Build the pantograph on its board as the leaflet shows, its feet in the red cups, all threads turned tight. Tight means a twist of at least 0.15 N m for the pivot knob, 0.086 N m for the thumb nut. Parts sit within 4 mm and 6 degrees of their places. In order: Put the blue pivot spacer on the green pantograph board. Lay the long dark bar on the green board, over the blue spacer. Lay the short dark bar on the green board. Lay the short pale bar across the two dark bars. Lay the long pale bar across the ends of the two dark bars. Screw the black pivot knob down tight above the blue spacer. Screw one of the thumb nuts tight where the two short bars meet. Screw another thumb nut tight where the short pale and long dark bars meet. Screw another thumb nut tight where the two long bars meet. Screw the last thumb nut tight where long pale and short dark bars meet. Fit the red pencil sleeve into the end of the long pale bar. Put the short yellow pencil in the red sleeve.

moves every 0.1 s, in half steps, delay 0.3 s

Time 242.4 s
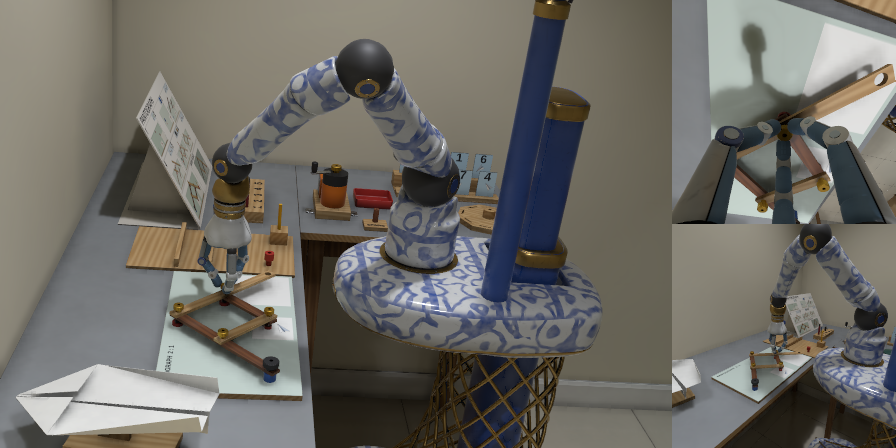C524 R466700624500600501598501479016t500486646i513507646m483509646e519582599

hold
Rt500498500i502501500
Rt500497500i502502500m501500500
R500500500500492500500t500497501
R502500500500452498500t500497501
R502500498500408498500i501501501
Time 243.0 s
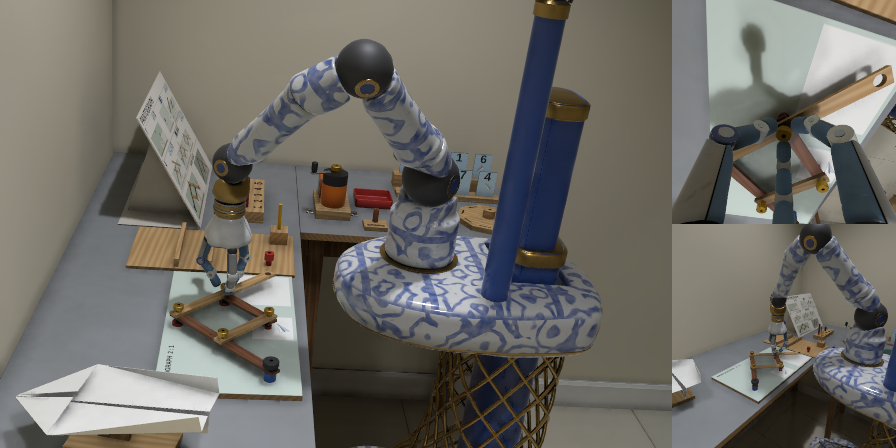C524 R466700625500600501598500479023t500483646i516509646m480511647e519582599

R502498496500388498500
R502498496500386498500i501500500
R500500498500386498500
R500500500498384498500
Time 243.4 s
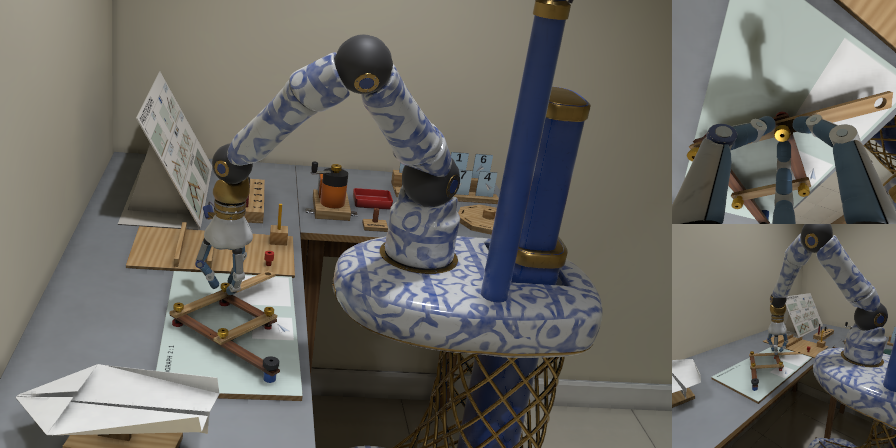C524 R466700624500600501599500514026t500479647i518511646m481511647e519580602

R500498500498384498500
R500498500500384498500
R500500500500384498500
R500500500498384498500
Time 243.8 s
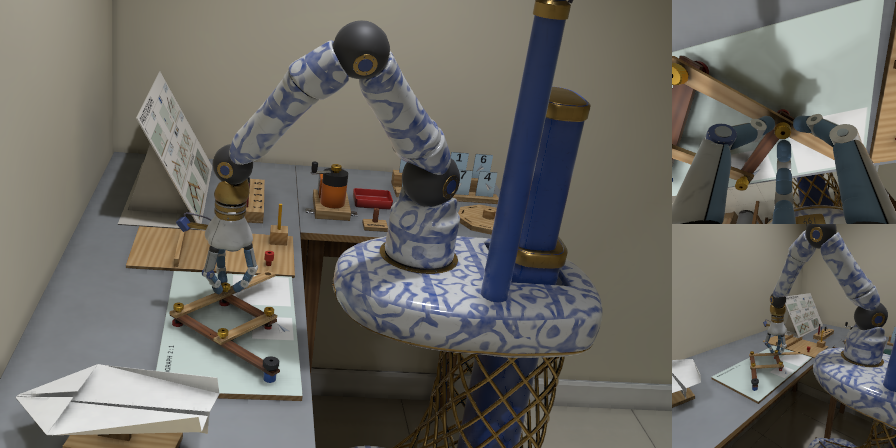C524 R466700624500600501553499585027t500479647i518511646m481511647e518576611

R500500500498384498500
R500500500500386500500
R500500500500384500500
R500500500498384498500
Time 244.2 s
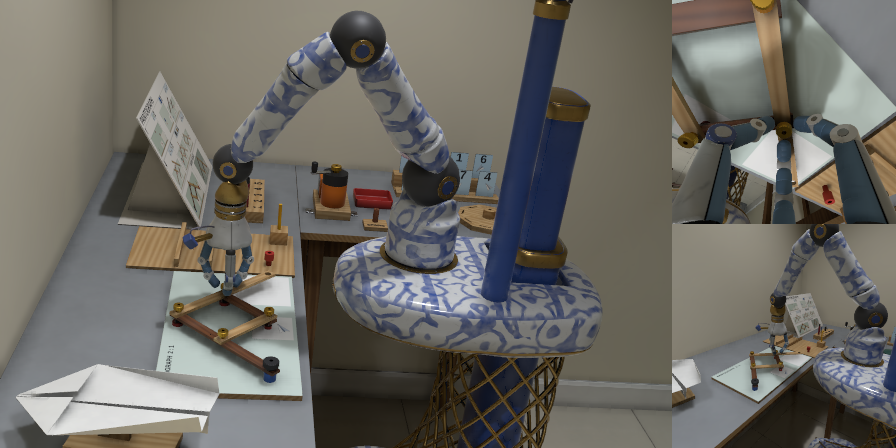C524 R466700624500600501469499595027t500479647i519511646m481511647e516574619

R500500500498384498500
R500500500500384498500
R500498500500384498500
R500498500500386500500
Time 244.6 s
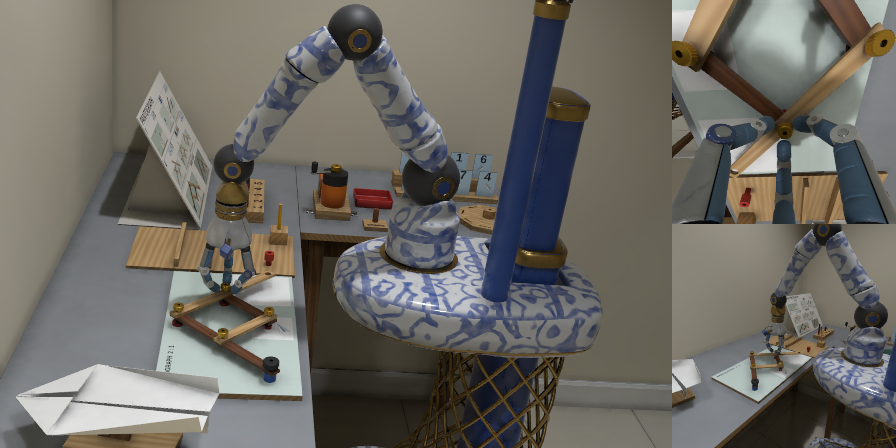C524 R466700624500600501408499538027t500479647i519511646m481511647e515573626

R500500500498386500500
R502500500500384498500
R500500500500384500500
R500500500500384500500e494502526
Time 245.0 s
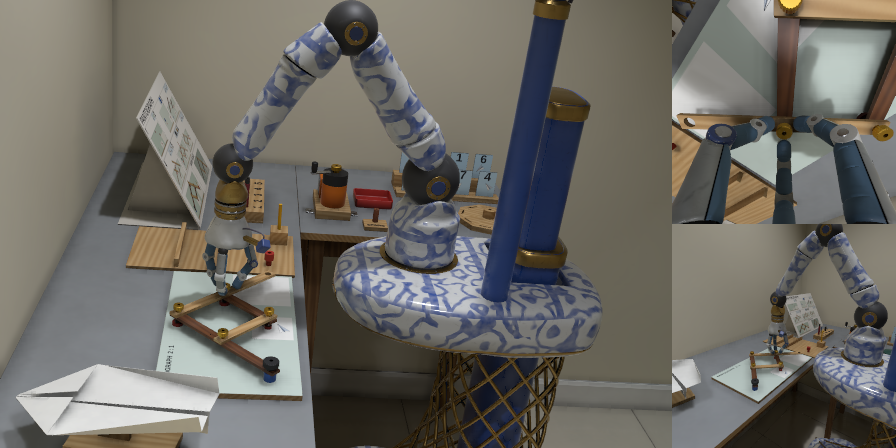C524 R466700624500600501411500454027t500479647i519511646m481511647e514572634

R500500500500386500500
R500500500500386500500
R500500500500384500500
R500500500500384500500
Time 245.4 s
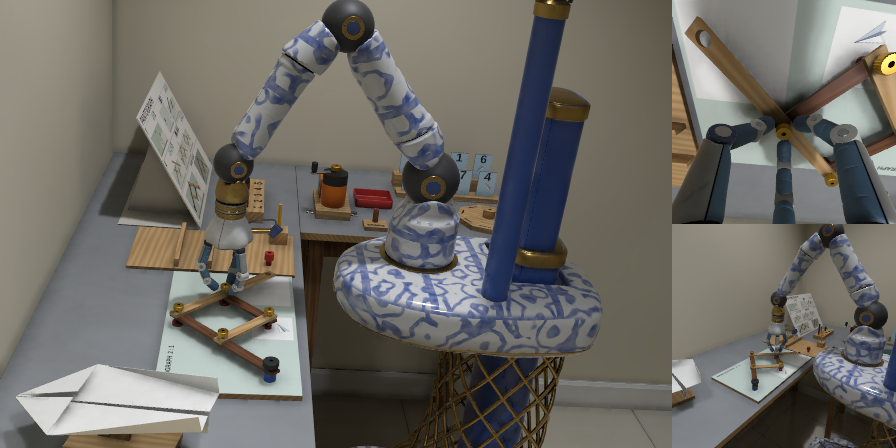C524 R466700624500600500478500402027t500479647i519511646m481511647e512573640

R500500500500386500500
R500498500500384500500
R500498500498384500500
R500500500498384500500
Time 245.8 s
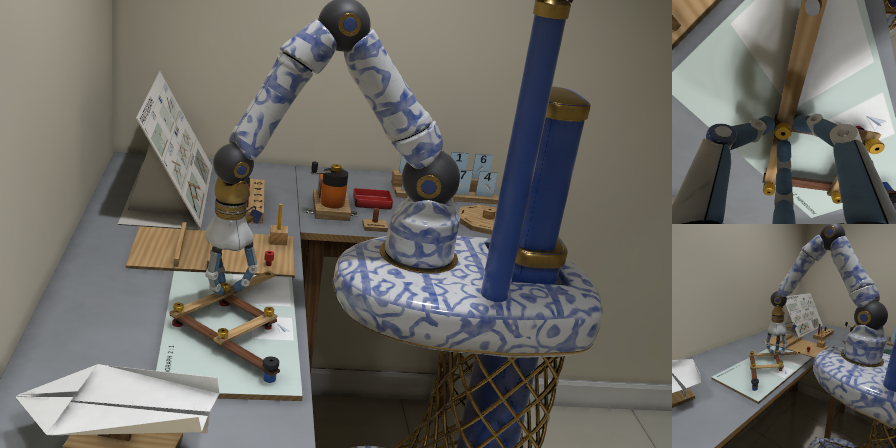C524 R466700624500600500560501420027t500479647i519511646m481511647e511574647

R500500500500386500500
R500500500500394500500t500503500i498499500m502499500
R500500500500432500500t500505500i496498500m504498500
Rt500505500m504497500
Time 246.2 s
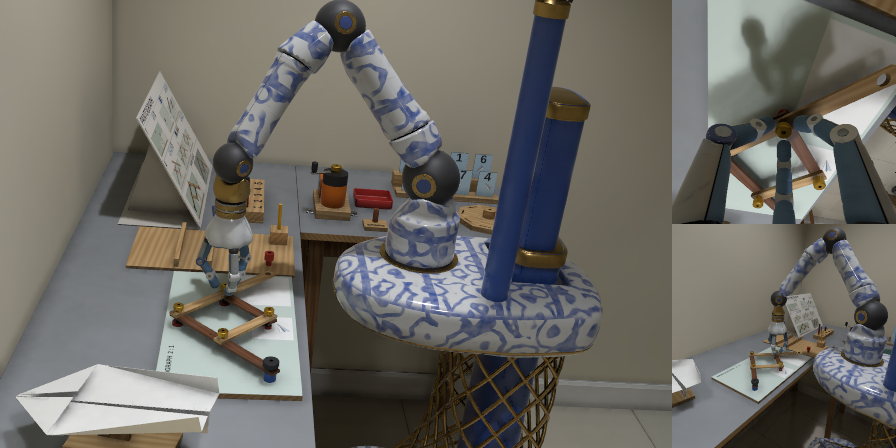C524 R466700624500600500600500495027t500479647i519511646m481511647e509577656

Rt500505500i496498500m504497500
R502500500500500500500t500501500i496498500m504497500
Ri499500500m505498500
Rt500503499i498499499m502499499
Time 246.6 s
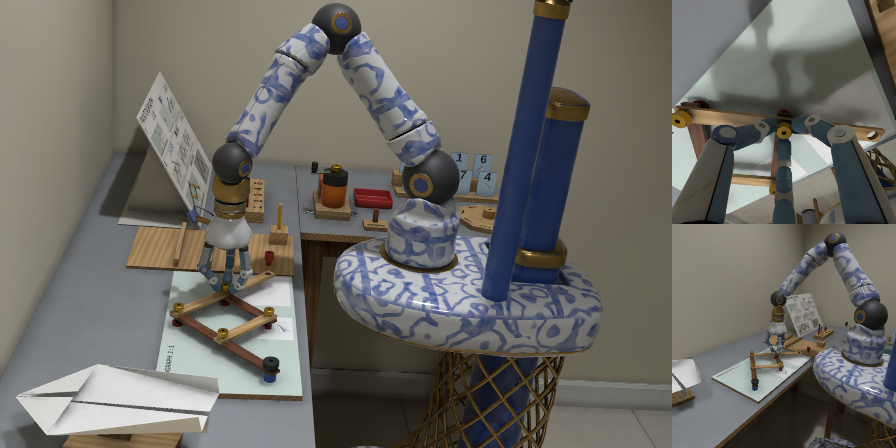C524 R466700624500600500589500545020t500483647i516509646m484509647e508579661

Rt500508496i493496496m507497496
R500500500t500512494i488493493m511494493
Rt500510496i490494495m509495495
R500500500500506500500
R500500500500528500500
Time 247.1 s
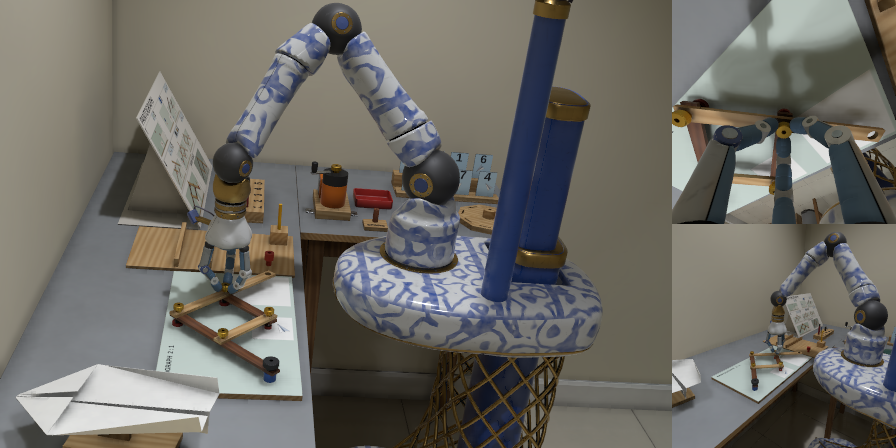C524 R466700624500600500589500545015t500484647i514508647m487507647e508579661

R500502500500556500500m508494495
R502502500500584500500
R502500500500602500500t500510495i489493494m509493494
R502502500500610500500t500511495i488493494m511493494
